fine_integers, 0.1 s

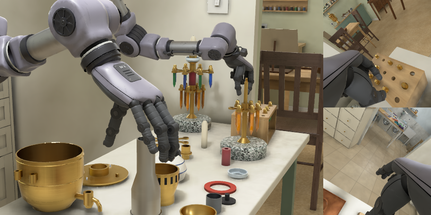R 600 -440 270, 0 0 -100, 100 0 0, 96, tips 15 -12 123, 26 105 124, 5 106 125, -16 106 122, -40 102 103. L 437 555 180, 0 0 -100, -30 -95 0, 12, tips 15 -27 124, 22 -66 126, 5 -44 74, -11 -40 66, -27 -37 59. Base. Camera 989 -1107 506, -45 86 -22, 88 47 1
59984,-44004,27021,-22211,-22214,-4,9600,1501,-1203,12307,2592,10540,12444,500,10632,12533,-1610,10617,12175,-3972,10201,10319,43709,55496,17991,31023,-4720,-37,1235,1518,-2735,12437,2211,-6571,12607,500,-4369,7428,-1127,-3968,6571,-2700,-3737,5901,0,0,0

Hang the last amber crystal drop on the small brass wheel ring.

59999,-44013,27031,-22217,-22217,5,9600,1499,-1201,12307,2591,10539,12445,500,10631,12533,-1610,10615,12175,-3972,10200,10320,42567,60771,16491,31269,-3507,-10,1251,1525,-2720,12440,2273,-6571,12608,500,-4378,7381,-1145,-3966,6582,-2734,-3754,5824,4,-1,0
